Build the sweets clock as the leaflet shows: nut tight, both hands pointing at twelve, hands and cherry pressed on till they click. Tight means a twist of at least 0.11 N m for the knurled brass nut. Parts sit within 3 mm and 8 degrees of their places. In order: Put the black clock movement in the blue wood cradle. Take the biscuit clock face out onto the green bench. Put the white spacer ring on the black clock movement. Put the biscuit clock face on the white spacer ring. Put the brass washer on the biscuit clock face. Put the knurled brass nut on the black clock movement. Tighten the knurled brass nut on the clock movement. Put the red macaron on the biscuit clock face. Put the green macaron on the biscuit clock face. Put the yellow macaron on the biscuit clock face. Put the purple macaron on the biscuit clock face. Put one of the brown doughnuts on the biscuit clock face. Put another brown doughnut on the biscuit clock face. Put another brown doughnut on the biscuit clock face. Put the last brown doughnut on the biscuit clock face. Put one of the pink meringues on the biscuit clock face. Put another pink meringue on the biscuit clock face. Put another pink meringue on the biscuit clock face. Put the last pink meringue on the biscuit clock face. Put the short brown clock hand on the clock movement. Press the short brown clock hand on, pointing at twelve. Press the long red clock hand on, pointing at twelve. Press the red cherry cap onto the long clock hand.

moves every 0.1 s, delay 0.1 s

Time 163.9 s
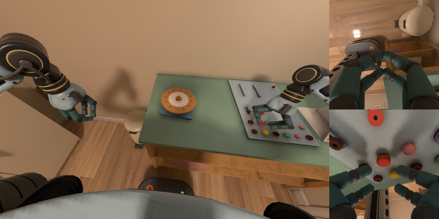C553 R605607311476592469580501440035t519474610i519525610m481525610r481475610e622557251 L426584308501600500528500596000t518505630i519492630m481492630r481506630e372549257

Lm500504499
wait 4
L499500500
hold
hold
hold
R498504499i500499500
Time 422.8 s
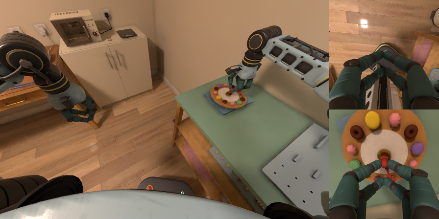C553 R586593355510599502484500599007t519489630i519512631m481505630r481495630e603544281 L426584308500600500583500556000t518505630i519492631m481493631r481507631e372549257

R501502499t500517492i500474486m500478486r500522486
R501503499t500521489i500468481m500472481r500527481
R501505499i500467480m500471480r500528480
R501506499
R501507499t500521489
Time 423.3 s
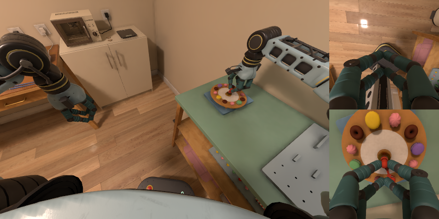C553 R586594356510600502484499599006t519490630i519512631m481505630r481495630e603544281 L426584308501600500583500556000t518505630i519492631m481493631r481507631e372549258

R501507499
R501507499
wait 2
R501505499t500519490i500469482m500474482r500525482
R501503499t500517491i500471484m500476484r500523484 Lm500503498
R501501499t500516492i500473485m500477485r500522486
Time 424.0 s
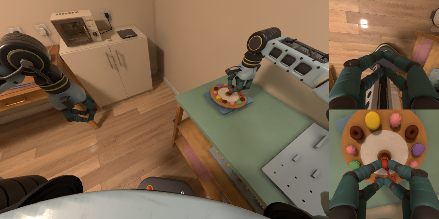C553 R586594356509600502484499599006t518490630i519512631m481505630r481495630e603545282 L426584308501600500583500556000t518505630i519492631m481493630r481507631e372549258

R501499499t500516493i500474486m500479487r500521487
R501497499t500515493i500475487r500520488 Lm500503499
R501497499m500480488
R501497499t500515494i500476488r500519489
Rm500481489
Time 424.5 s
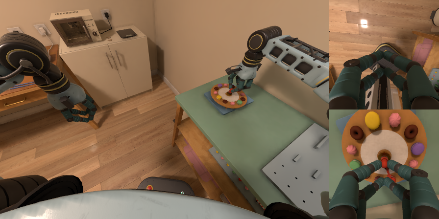C553 R586593355510599502484500599007t518489630i519512631m481505630r481495630e603544281 L426584308500600500583500556000t518505630i519492631m481493630r481506631e372549257

hold
hold
hold
R500500499
R500501499
R500502499
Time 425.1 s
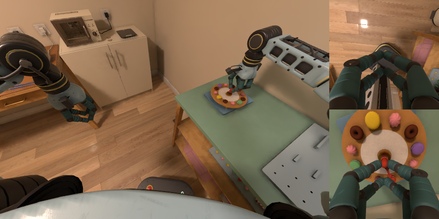C553 R586593355510599502484500599007t518489631i519513631m481505630r481495630e603544281 L426584308500600500583500556000t518505630i519492631m481493630r481506631e372549257

R500502499 Li500504498
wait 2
Rt500507497i500488495m500490495r500510495 Lm500504499
Rt500501500i500501500m500499500r500499500
Rt500498500i500502500m500502500r500498500
Rt500496500i500504500m500504500r500496500
Rt500490500i500510500m500513500r500488500
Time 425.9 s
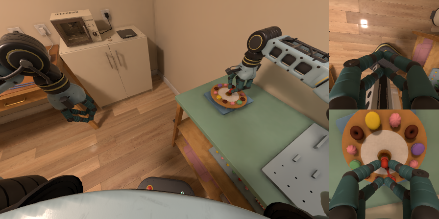C553 R586594356510599502484500599012t518487631i519515631m481508630r481492630e603545281 L426584308500600500583500556000t518505630i519492630m481493631r481507631e372549257

Rt500478500i500523500m500524501r500476501
Rt500482500i500516500m500522501
R500499498t500490499r500485500
Rt500498500i500502500r500493500
Rm500503500
